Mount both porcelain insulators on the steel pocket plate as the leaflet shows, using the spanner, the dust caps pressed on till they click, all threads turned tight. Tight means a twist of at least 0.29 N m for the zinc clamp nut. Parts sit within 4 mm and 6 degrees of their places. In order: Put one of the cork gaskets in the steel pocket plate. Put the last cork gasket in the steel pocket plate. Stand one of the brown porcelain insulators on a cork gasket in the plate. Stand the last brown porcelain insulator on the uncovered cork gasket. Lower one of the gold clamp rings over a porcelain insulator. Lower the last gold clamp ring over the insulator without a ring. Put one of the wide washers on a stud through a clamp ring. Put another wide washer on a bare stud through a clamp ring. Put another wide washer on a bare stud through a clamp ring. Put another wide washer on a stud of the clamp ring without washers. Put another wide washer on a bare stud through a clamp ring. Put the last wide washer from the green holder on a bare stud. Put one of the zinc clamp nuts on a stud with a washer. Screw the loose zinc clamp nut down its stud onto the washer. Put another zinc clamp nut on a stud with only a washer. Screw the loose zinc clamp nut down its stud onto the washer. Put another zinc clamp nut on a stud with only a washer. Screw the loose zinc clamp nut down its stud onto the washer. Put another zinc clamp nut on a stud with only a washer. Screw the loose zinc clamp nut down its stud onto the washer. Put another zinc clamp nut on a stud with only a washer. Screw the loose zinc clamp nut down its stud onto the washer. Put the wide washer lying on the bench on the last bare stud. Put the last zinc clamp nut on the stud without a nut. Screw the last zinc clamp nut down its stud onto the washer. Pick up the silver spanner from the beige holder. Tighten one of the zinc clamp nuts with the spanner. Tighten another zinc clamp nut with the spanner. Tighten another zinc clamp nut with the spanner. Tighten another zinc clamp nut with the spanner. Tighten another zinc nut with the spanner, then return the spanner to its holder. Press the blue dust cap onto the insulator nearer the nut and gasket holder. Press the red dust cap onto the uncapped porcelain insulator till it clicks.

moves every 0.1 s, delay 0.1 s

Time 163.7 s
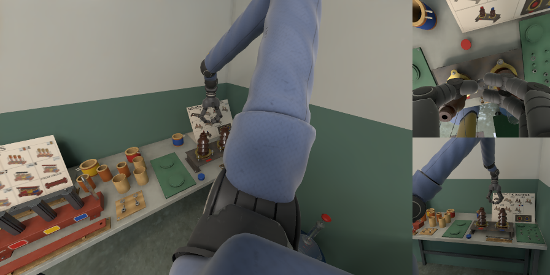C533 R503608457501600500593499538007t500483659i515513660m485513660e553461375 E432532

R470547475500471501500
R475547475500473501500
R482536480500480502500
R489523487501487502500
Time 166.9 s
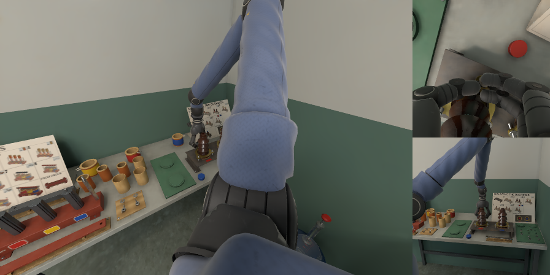C533 R487642443500600500562500578000t500487657i515509659m485509659e543473388 E432532

hold
Rt500503502i500498501m500498501
R500499499t500503502
Rt500504501
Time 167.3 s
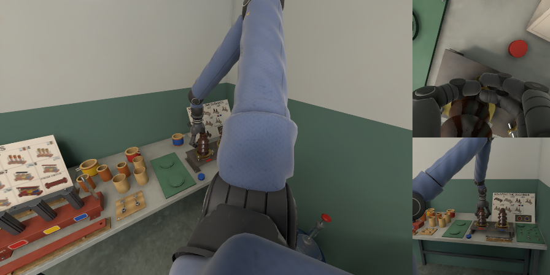C533 R487642443500600500562500578000t500489658i515508659m485508660e543473388 E432532

R500500499t500501500m500499500
R500500498t500501499i500498499m500497499
R500500497t500501499
R501499497i500498499
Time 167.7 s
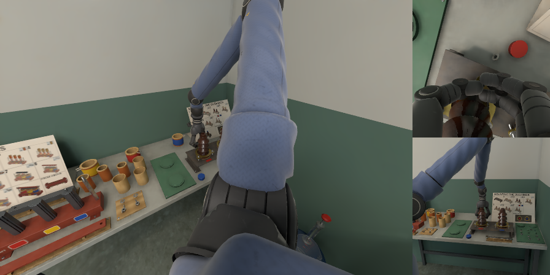C533 R487642442500600500562500578000t500492657i515506659m485506659e543474388 E432532

R502499498
R502499499t500499501i500499500m500499500
R502499500
R502500500t500501500m500499499
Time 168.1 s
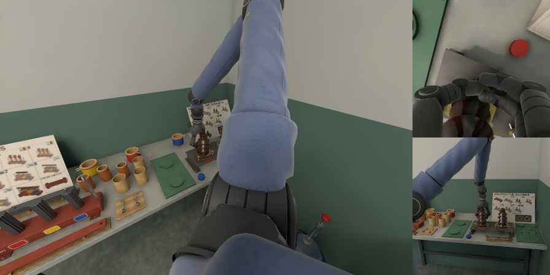C533 R487642442500600500562500578000t500491657i515506659m485505660e544473388 E432532

R501500500
R500500501
R499499500
R499499499
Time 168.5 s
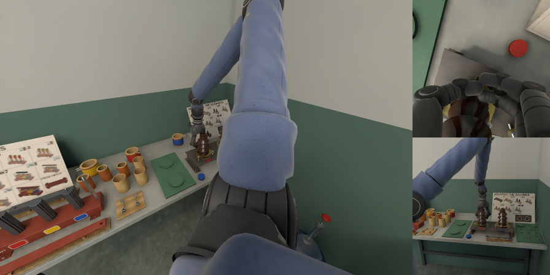C533 R487642443500600500562500578000t500492657i515506659m485505659e543474389 E432532

R500500498t500499501m500499500
Rm500499500
Rt500499501
Rt500500501i500499499
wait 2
R501502498i500499500
R501503498
R501503498t500500501
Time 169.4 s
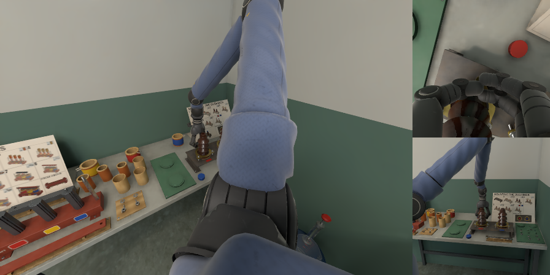C533 R487642443500600500562500578000t500493656i515506659m485506659e543474389 E432532

hold
hold
R501499499
hold
hold
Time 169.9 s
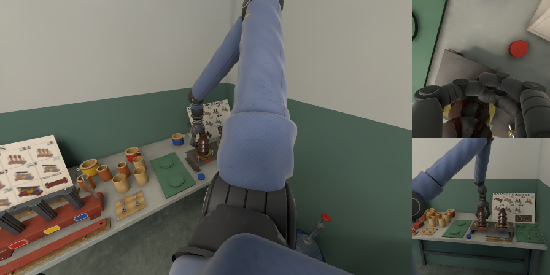C533 R487642443500600500562500578000t500492656i515506659m485506660e543474389 E432532

hold
R501498499
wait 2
R500499498
hold
Rt500498501i500501500m500501500
Rt500492501i500508500m500508500
Rt500485503i500513500m500513500
Rt500485504i500515501m500515501
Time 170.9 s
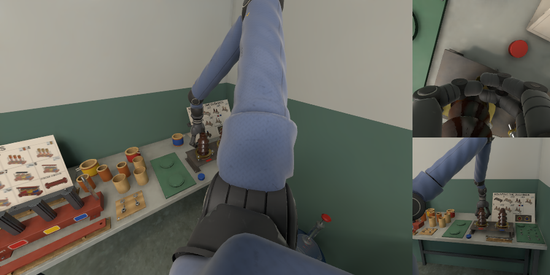C533 R487642443500600500562500578010t500482658i515515659m485515660e543474389 E432532

Rt500489502
Rt500496499
Rt500499499i500502500m500502500
hold
hold
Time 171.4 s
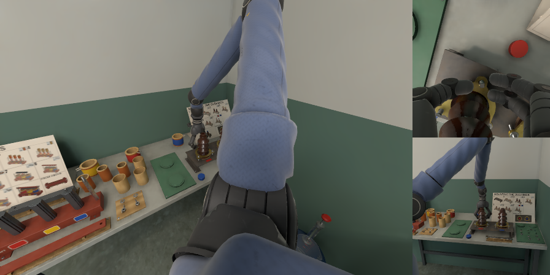C533 R487642443500600500562500578024t500476659i515522660m485522660e543474389 E432532

hold
R501495499
R501490498
R501486498
R500483498
R500486499
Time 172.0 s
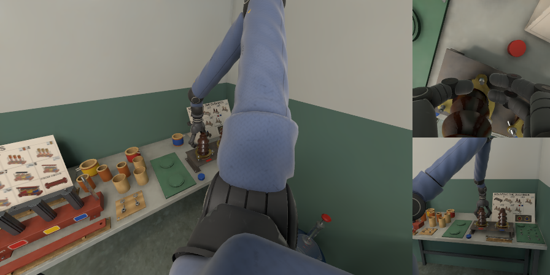C533 R487638442500600500562500578024t500476659i515522660m485522660e544471386 E432532

hold
hold
hold
hold
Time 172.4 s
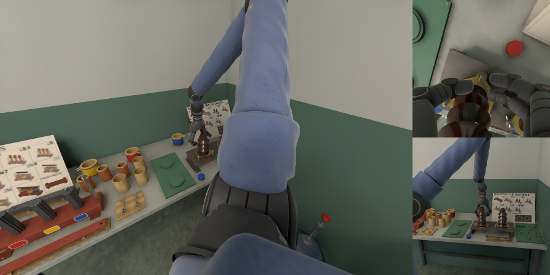C533 R487636443500600500562500578024t500476659i515522660m485522660e544470385 E432532

hold
R501497498
hold
hold
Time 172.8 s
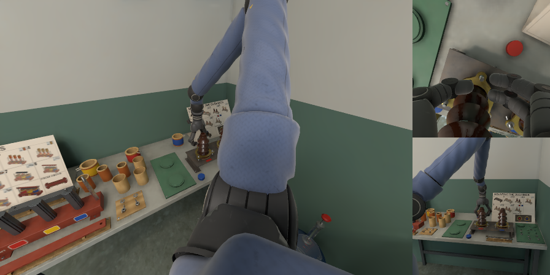C533 R487636443500600500562500578024t500476659i515522660m485522660e544470385 E432532

R501498500
R504494507500501500500t500492501i500509500m500509500
R509488517500502500500t500486504i500517507m500517507
R520483529500503500500t500483512i500522517m500522517
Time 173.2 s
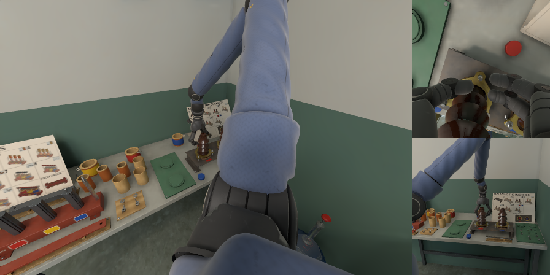C533 R488634445500600500563500578032t500472659i515527661m485527661e545469385 E432532

R532481537500504500500t500482516
R543486536500504500500
R550492532501504500500t500494506i500503503m500503503
R554496529501505499500
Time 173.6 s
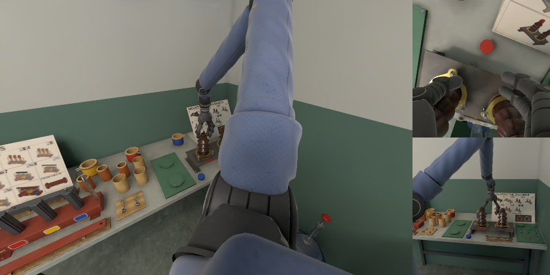C533 R507629463500600500568501573073t500451677i515547677m485547677e550470383 E432532

R555497527501505499500
R555497526501505499500
R554497526501505500500
R554498526501504500500
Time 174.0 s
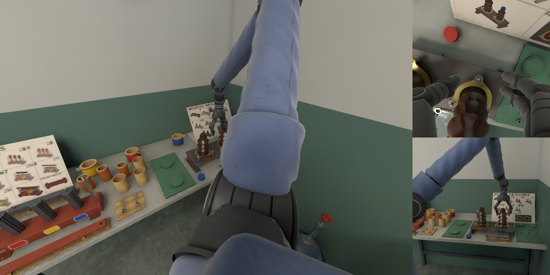C533 R531628475499600500574501568074t500451677i515548678m485548678e556473384 E432532

R555502524500504498500
R553511519500504494500
R550521513499504490500
R544531505498504486500
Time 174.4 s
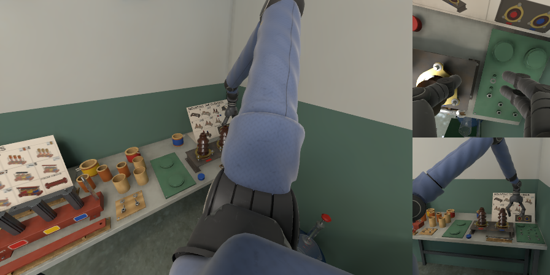C533 R551632484505600498577497564074t500451677i515548678m485548678e555480390 E432532

R537536500498503483500e476535530
R528532497498502485500e482535527
R520522497499502489500e485528521
R510510497500501493500
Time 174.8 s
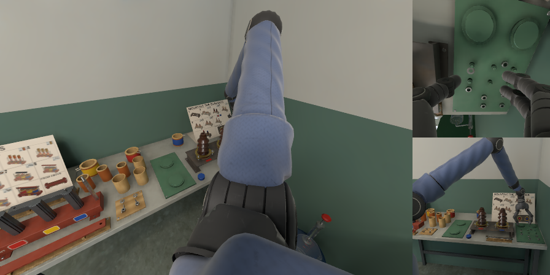C533 R568647484526596494578483560074t500451677i515548678m485548678e547491398 E432532

R503502497
hold
hold
hold
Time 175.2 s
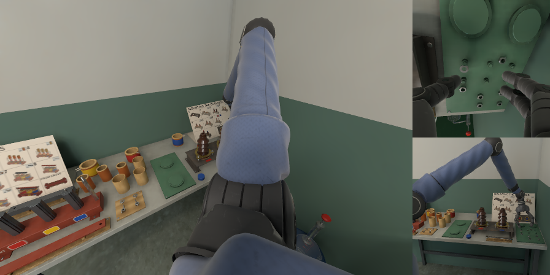C533 R569648484529596494577481560074t500451677i515548678m485548678e546491400 E432532

hold
R500499499
R499499499
hold
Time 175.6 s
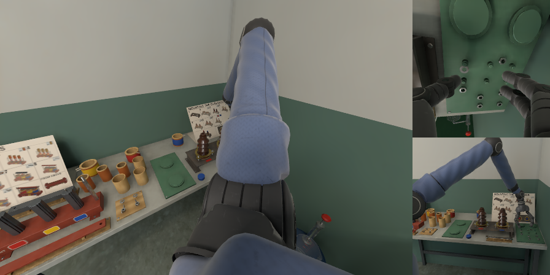C533 R569649484529596494577481560074t500451677i515548678m485548678e546492400 E432532

hold
hold
R502499500
R504500500500501500500
R505500500
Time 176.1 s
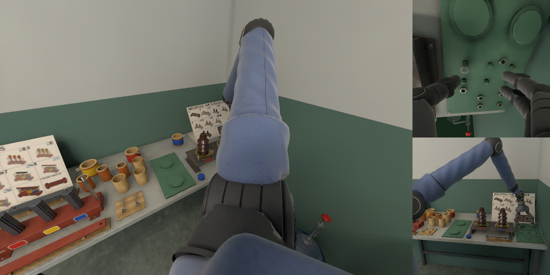C533 R569649485529595494578480560074t500451677i515548678m485548678e546492400 E432532

R505500501500501500500
R505500501
R506501501500501500500
R506501501501502500500
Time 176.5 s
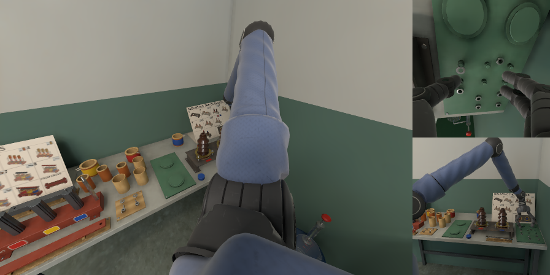C533 R572650486529595493579481559074t500451677i515548678m485548678e546494401 E432532

R505501501
R505500500500501500500
R504501499
R502503499
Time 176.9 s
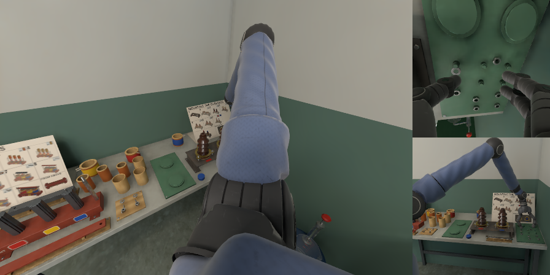C533 R573651486529595492580481557074t500451677i515548678m485548678e547496401 E432532

R501504500
R501503500
R501503499
R501504499
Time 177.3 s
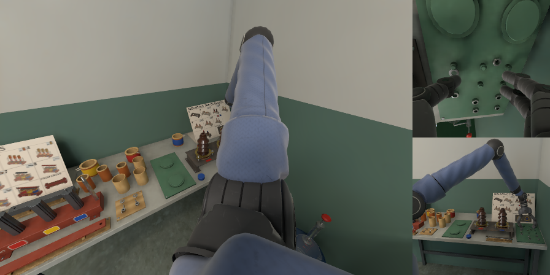C533 R574653487529595492580481557074t500451677i515548678m485548678e547497402 E432532

R501504499
R500504498
R500503498
R501498499
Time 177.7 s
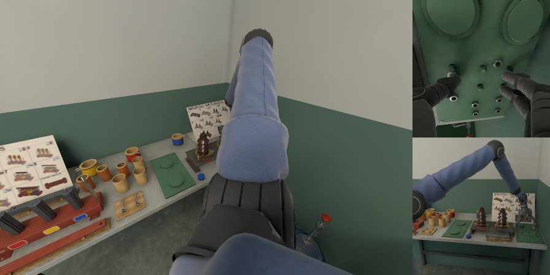C533 R574655487529596492580481557073t500452676i515548678m485548678e548499403 E432532

hold
hold
R500498498
hold
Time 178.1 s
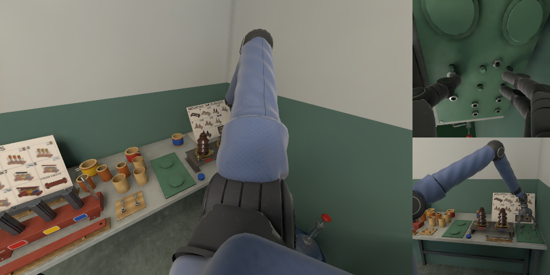C533 R574655487529596492580481557074t500451676i515548678m485548678e547498403 E432532

R500498498
R499498498
hold
R501499500
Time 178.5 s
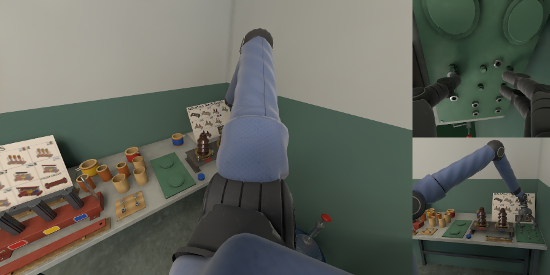C533 R574655487529595492580480557074t500451677i515548678m485548678e547498403 E432532

R504499503
R505498507
R505498511
R504498513
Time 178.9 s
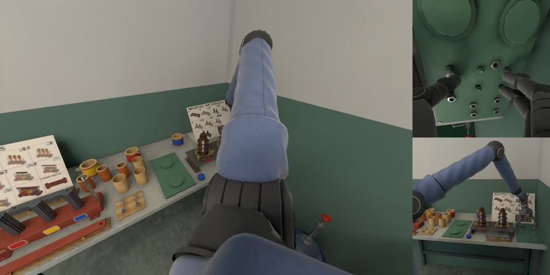C533 R575655489529595492580481557074t500451677i515548678m485548678e547501404 E432532

R502498513
R502498514
R503498513e491519510
R502498511e488516509
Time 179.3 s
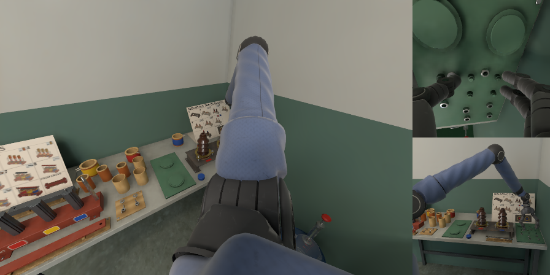C533 R576655496529595492580481557074t500451677i515548678m485548678e544505407 E432532

R501498508e491515508
R502498505e496514506
Re499512505
hold
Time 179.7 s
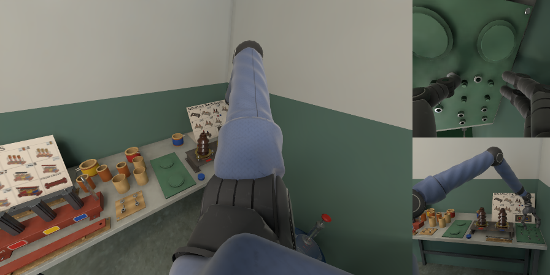C533 R577655500529595492580481557074t500451677i515548678m485548678e542507408 E432532

hold
hold
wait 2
R500497498
hold
